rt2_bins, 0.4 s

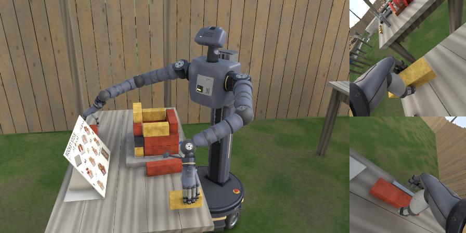R 633 -521 109, 0 0 -100, 77 -64 0, 72, tips 15 3 124, 21 90 125, 4 90 125, -12 91 122, -28 92 108. L 703 361 86, 1 0 -100, -69 -72 0, 44, tips 16 -17 124, 21 -76 126, 4 -76 125, -12 -76 122, -28 -75 109. Base. Camera 1464 1002 951, -66 -62 -43, -68 73 0

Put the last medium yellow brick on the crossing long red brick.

0 128 128 128 128 128 128 63 128 128 128 128 128 128 128 128 128 128 128 128 128 128 128 95 87 185 128 130 82 177 128 128 128 128 128 128 128 128 128 128 128 128 128 128 128 128 128 128
